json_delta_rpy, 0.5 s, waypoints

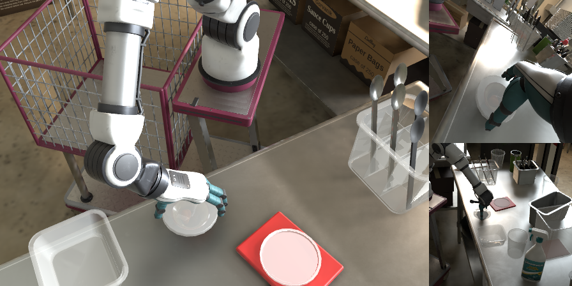R 315 -582 43, 2 1 -100, 87 50 2, 96, tips 15 -18 121, 21 110 123, 4 110 124, -12 105 122. Camera 490 -1005 775, -18 62 -76, 96 28 0

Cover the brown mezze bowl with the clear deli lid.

{"arm": {"position": {"x": 0.2, "y": 3.6, "z": 42.8}, "rotation": {"roll": -0.1, "pitch": 0.1, "yaw": 0.0}, "thumb": {"thumb_x": 0.0, "thumb_y": -11.1, "thumb_z": -8.2}, "index": {"index_x": -0.2, "index_y": 11.0, "index_z": -7.9}, "middle": {"middle_x": 0.0, "middle_y": 12.3, "middle_z": -8.4}, "ring": {"ring_x": -0.1, "ring_y": 17.2, "ring_z": -9.6}}}
